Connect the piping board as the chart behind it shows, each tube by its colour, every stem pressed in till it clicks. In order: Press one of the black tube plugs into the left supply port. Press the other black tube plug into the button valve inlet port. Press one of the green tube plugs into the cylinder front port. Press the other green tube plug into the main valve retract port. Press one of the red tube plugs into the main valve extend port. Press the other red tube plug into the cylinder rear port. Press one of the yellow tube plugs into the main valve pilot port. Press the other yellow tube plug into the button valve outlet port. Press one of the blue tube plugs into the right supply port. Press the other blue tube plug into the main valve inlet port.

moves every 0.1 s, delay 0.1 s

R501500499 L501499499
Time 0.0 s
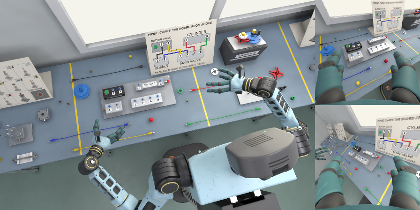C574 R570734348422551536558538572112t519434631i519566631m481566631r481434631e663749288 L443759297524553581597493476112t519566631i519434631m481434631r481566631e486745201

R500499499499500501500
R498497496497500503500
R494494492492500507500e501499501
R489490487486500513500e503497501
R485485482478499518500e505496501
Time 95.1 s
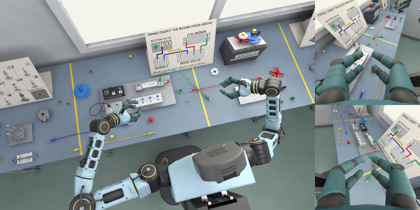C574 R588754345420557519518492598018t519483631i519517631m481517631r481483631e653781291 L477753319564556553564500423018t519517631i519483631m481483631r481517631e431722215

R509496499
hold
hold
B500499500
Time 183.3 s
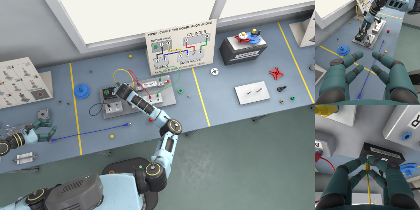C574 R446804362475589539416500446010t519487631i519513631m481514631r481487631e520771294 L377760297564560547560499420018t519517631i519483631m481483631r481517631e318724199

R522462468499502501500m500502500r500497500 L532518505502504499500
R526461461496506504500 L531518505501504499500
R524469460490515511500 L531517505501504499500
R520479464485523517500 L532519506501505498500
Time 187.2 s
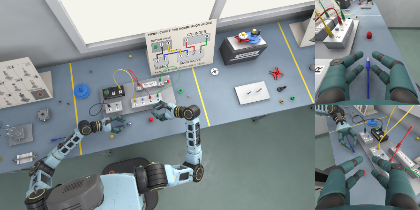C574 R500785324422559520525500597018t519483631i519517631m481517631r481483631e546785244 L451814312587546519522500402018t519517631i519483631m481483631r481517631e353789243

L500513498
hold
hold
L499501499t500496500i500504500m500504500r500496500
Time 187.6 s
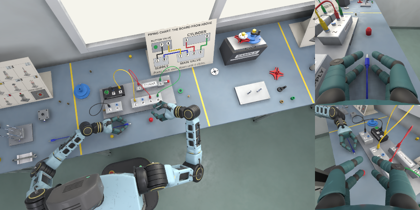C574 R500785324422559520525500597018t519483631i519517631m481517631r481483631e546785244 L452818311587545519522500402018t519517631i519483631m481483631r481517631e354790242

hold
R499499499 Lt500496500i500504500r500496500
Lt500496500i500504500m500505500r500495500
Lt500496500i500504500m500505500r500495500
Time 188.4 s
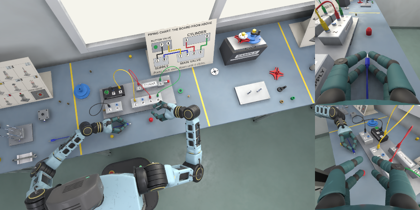C574 R500785324422559520525500597018t519483631i519517631m481517631r481483631e546785244 L452818311587545520522500402000t519508631i519492631m481488632r481509631e354790242

Lt500498500i500502500m500503499r500499500
Lt500498498i500504498m500507497r500494497
Lt500493497i500511495m500514494r500488495
Lt500492496i500513494m500516493r500486494
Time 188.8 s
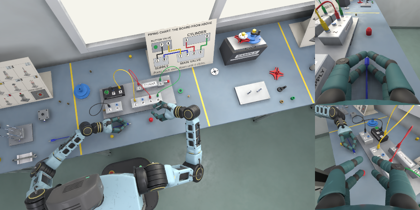C574 R500785324422559520525500597018t519483631i519517631m481517631r481483631e546785244 L452818311587545520522500402000t519506631i519493631m481489632r481508631e354790242

Li500512495m500515494r500487494
Lt500493497
hold
L500500498
L500496498
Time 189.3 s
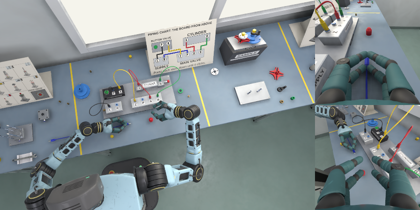C574 R500785324422559520525500597018t519483631i519517631m481517631r481483631e546785244 L452818311587545520522500402000t519505630i519494631m481490632r481507631e354790242

L499488499
L499473499
L499462499
L500468499
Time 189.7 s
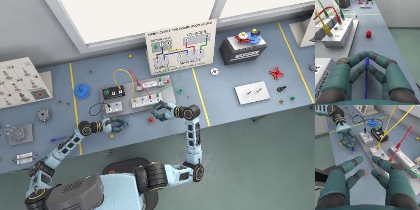C574 R500785324422559520525500597018t519483631i519517631m481517631r481483631e546785244 L452813311587546519522500402000t519505630i519494631m481490632r481507631e353789243

hold
hold
hold
hold
L498490503506500503500
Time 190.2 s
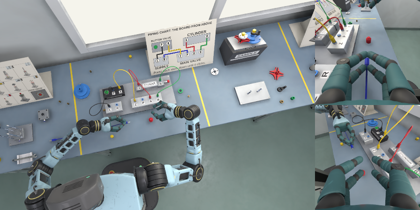C574 R500785324422559520525500597018t519483631i519517631m481517631r481483631e546785244 L452807311587546519522500402000t519505630i519494631m481490632r481507631e352788244

L497481507513499506500e493490509
L497478507520500512500e492488510
L499482504525500517500
L500486503529501521500
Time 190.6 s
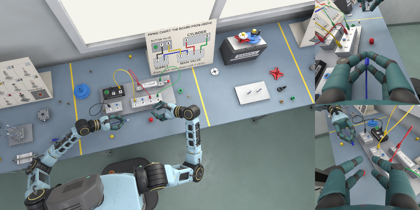C574 R500785324422559520525500597018t519483631i519517631m481517631r481483631e546785244 L451801314582550528521518404000t519505630i519494631m481490632r481507631e350784247

L501487503530502524500
L501489504529504527500
L500490505527505530500
L499492507525506533500
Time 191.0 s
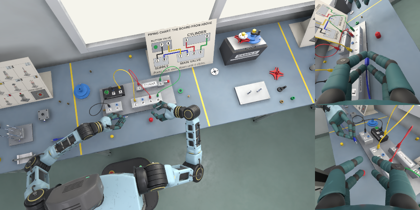C574 R500785324422559520525500597018t519483631i519517631m481517631r481483631e546785244 L451797316567559545506556417000t519505630i519494631m481490632r481507631e351782252

L499493508522507536500
L498494509518509538500
L497495510514511539500
L495495511510513540500
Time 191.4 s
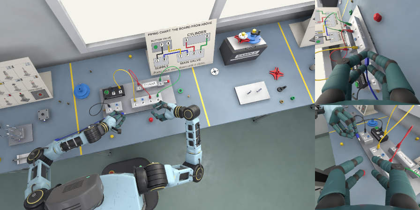C574 R500785324422559520525500597018t519483631i519517631m481517631r481483631e546785244 L451796319546568556476571434000t519505630i519494631m481490632r481507631e356777261

L494494512507515540500e524461535
L493493513502517540500
L492492514498519539500
L491490515494520537500
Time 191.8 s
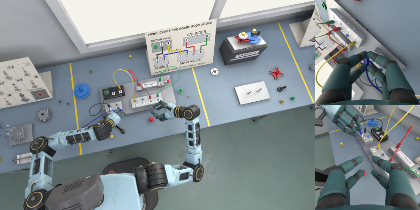C574 R500785324422559520525500597018t519483631i519517631m481517631r481483631e546785244 L448795323520579558433554450000t519505630i519494631m481490632r481507631e364764273

L490489515491521534500
L489487515488520529500
L489489515488518523500
L491501516491513515500
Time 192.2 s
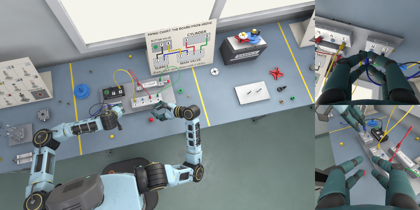C574 R500785324422559520525500597018t519483631i519517631m481517631r481483631e546785244 L444791330496588547405511470000t519505630i519494631m481490632r481507631e375749280

L492513515
L495515510
L497508504
hold
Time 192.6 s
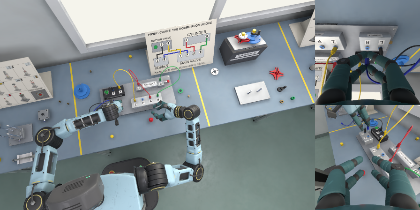C574 R500785324422559520525500597018t519483631i519517631m481517631r481483631e546785244 L442794335491591541402500478000t519505630i519494631m481490632r481507631e377749281

L499499499500500500500
hold
hold
hold
L499508499501500500500
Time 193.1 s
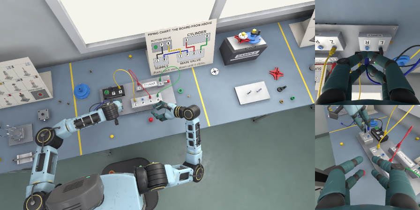C574 R500785324422559520525500597018t519483631i519517631m481517631r481483631e546785244 L442795335491591541402500478000t519505630i519494631m481490632r481507631e377749281

L499516499
L499518498
L499514498
L499510499
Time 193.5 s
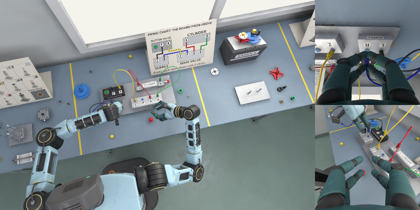C574 R500785324422559520525500597018t519483631i519517631m481517631r481483631e546785244 L441800335491590542402500478000t519505630i519494631m481490632r481507631e377752280

L499508499
L499505499
hold
hold
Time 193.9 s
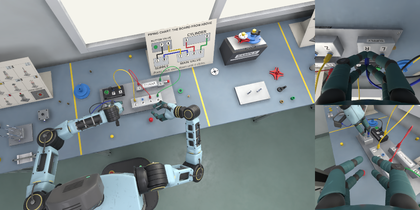C574 R500785324422559520525500597018t519483631i519517631m481517631r481483631e546785244 L441802335491590542402500478000t519505630i519494631m481490632r481507631e377753280

L499505499
L499508500
L499510500
L499510500
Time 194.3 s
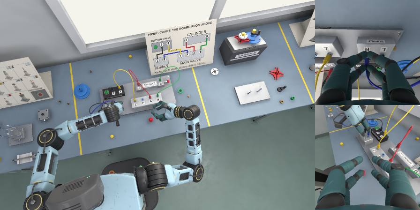C574 R500785324422559520525500597018t519483631i519517631m481517631r481483631e546785244 L441804335491590542402500478000t519505630i519494631m481490632r481507631e377753280

L499511499
L498512500
L498511501
hold
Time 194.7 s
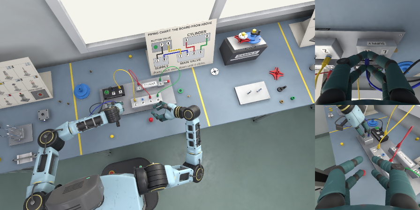C574 R500785324422559520525500597018t519483631i519517631m481517631r481483631e546785244 L442805335491590543402500478000t519505630i519494631m481491631r481507631e377754279

L498506501499500500500
hold
hold
L499501500499500500500t500494497i500509495m500512495r500490495
L499497499500500500500t500501499i500501498m500504497r500498498
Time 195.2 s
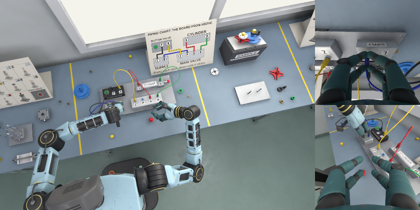C574 R500785324422559520525500597018t519483631i519517631m481517631r481483631e546785244 L442806335491590544402500478000t519505630i519494631m481491631r481507631e377754279

Lt500509500i500492500m500496499r500507500
L499495497t500511501i500489501m500492500r500509501
L502483487501498498500m500492501r500510501
R496499497 L504470476501495494500r500506500e490491501
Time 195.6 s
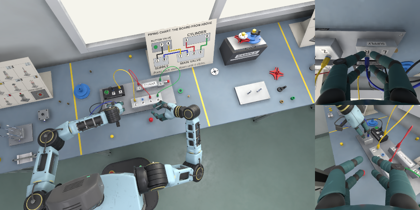C574 R500785324422559520525501597018t519483631i519517631m481517631r481483631e546785244 L441805335491589544402500478012t519514631i519487631m481486631r481513631e377754279

R479502494501498501500 L500460468502487486500i500498500m500498500r500502500
R458505490501497501500 L492457466502479478500
R440507486501495502500 L479462470500473472500
R430508484500493502500 L468469475498471470500
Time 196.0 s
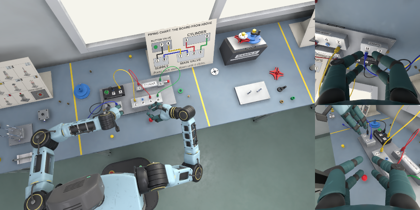C574 R491786322421558518523500597018t519483631i519517631m481517631r481483631e544786244 L441791324500589545409519462017t519517631i519483631m481483631r481517631e370753279

R426509483500492503500 L460474480495470469500
R425510483501491503500 L457475482493469469500
R423510482501491503500 L457476483491469470500
R422509482501490503500e471515522 L457477483489470471500
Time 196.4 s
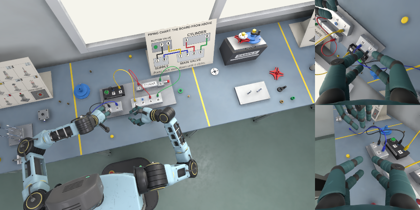C574 R465790317418556510513500599018t519483631i519517631m481517631r481483631e540790247 L428781317518589543442545432017t519517631i519483631m481483631r481517631e353759270

R422509482501490503500e465516523 L455477483488470471500
R423509482500490503500e460516523 L453477483487470471500
R424509482500490503500 L449476482486470470500
R425509482500489504500 L446475481486470469500
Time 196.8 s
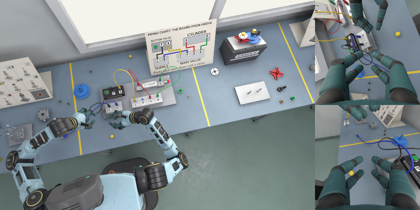C574 R437794311415553500501501600018t519483631i519517631m481517631r481483631e528795255 L412773311535585540488546412017t519517631i519483631m481483631r481517631e338763257

R424510482500489504500 L444474480487471470500
R422510482501490504500 L444475480488474471500e464488431
R423510482501490503500 L448478480491478474500e470481429
R424510483500491503500 L453480481493481478500e478478433
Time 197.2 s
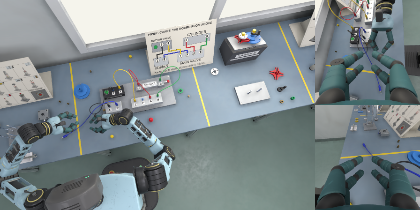C574 R406798305414549487486500599018t519483631i519517631m481517631r481483631e507799264 L391763304552574542537525411017t519517631i519483631m481483631r481517631e322761229

R424510483500491503500 L459482483495485482500
R424511483500492503500 L464484485496488484500
R429515483500493502500 L467485486497490486500
R437521485500494502500 L469486487497491488500
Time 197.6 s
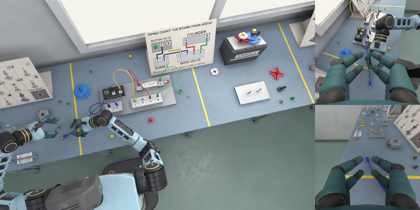C574 R379802299414546477475501597018t519483631i519517631m481517631r481483631e487796269 L377757299560564548555510417017t519517631i519483631m481483631r481517631e319757210

R454528488 L470487487497492489500
R471532491e481493503 L473489488498493491500
R487524495501500500500e494496504 L482493491499495494500
R497513498 L493496495
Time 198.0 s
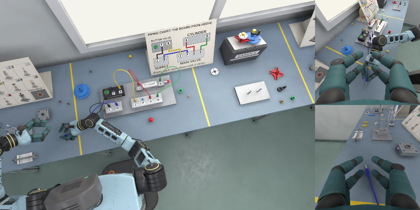C574 R365812296415545474471500596018t519483631i519517631m481517631r481483631e478793270 L367753295563558552563501422017t519517631i519483631m481483631r481517631e322765206

hold
hold
hold
hold
hold
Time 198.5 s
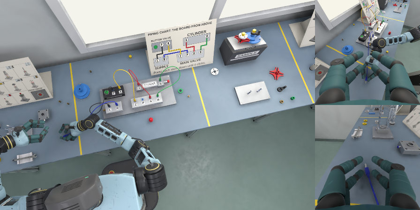C574 R365813296415545474471500596018t519483631i519517631m481517631r481483631e478793270 L366753295563558552564500423017t519517631i519483631m481483631r481517631e323765205

R502499500 L502500499
L503500499
R502499500
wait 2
R501505500500501500500
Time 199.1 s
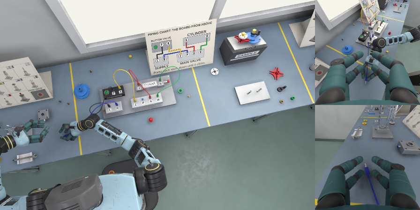C574 R366813296415545475471500596018t519483631i519517631m481517631r481483631e478793270 L366753295563558552564500423017t519517631i519483631m481483631r481517631e323766205

R501511500500502500500
R500515500
R501514500
R501509500
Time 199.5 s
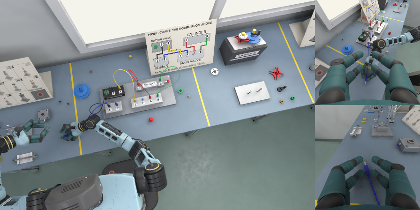C574 R365816296414545476473500596018t519483631i519517631m481517631r481483631e478793269 L366753295563558552564500423017t519517631i519483631m481483631r481517631e323766205

hold
hold
Rt500505500i500494500m500495500r500506500
L501499500
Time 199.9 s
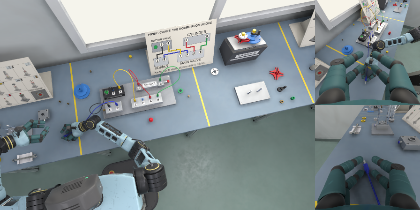C574 R365818297414545476473500596018t519483631i519517631m481517631r481483631e478793269 L367753295563558552564500423017t519517631i519483631m481483631r481517631e323766205

Rt500505500i500494500m500495500
Rt500505500i500494500m500494500r500507500
Rt500505500i500494500m500494500r500507499
Rt500505500i500494500m500494500r500507499
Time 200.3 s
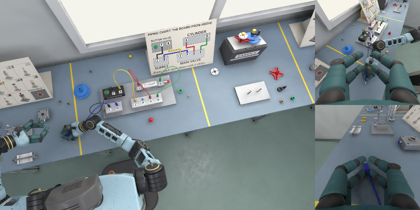C574 R365818296414545476473500596002t519491631i519508631m481511632r481489632e478793269 L367753295563558552563500423017t519517631i519483631m481483631r481517631e323765205

Rt500505500m500494500r500507499
Rt500502499i500497498m500496498r500506498
Rt500506497i500490495m500489495r500513495
Rt500509496i500486493m500485493r500517493
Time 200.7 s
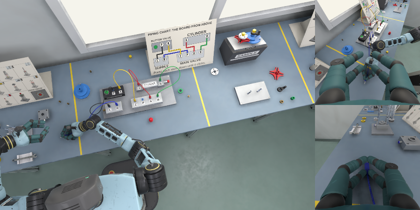C574 R365818297414545476473500596000t519493631i519506631m481509632r481490632e478793269 L367753295563558552564500423017t519517631i519483631m481483631r481517631e323765205

hold
Rr500516493
R501501500i500487494
R501497500
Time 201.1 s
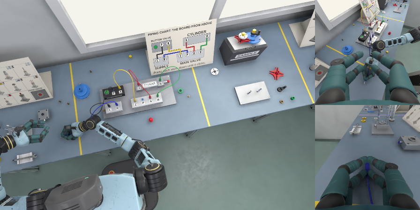C574 R365818296414545476473500596000t519494631i519506631m481508631r481491632e478793269 L367753295563558552564500423017t519517631i519483631m481483631r481517631e323765205

R501489500
R501474500
R501462499
R501468499
